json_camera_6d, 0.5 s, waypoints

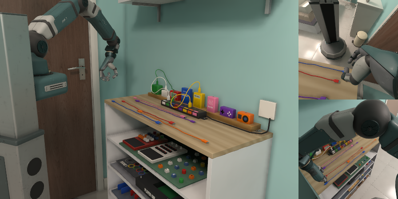R -213 -110 1464, 46 89 -2, -88 44 -19, 8, tips 18 31 106, 18 64 108, 7 44 74. Base. Camera 376, 1 -97 -24
{"arm": {"position": [-0.213, -0.110, 1.464], "rotation": [0.163, -0.104, -0.981, -0.875, 0.444, -0.193], "gripper": 0.008, "thumb": [0.018, 0.031, 0.106], "index": [0.018, 0.064, 0.108], "middle": [0.007, 0.044, 0.074]}, "base": [0.000, 0.000, 0.000]}

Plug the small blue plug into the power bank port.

{"arm": {"position": [-0.232, -0.090, 1.492], "rotation": [0.601, -0.157, -0.783, -0.747, 0.238, -0.621], "gripper": 0.008, "thumb": [0.018, 0.031, 0.107], "index": [0.018, 0.064, 0.108], "middle": [0.007, 0.044, 0.073]}, "base": [0.000, 0.000, 0.000]}
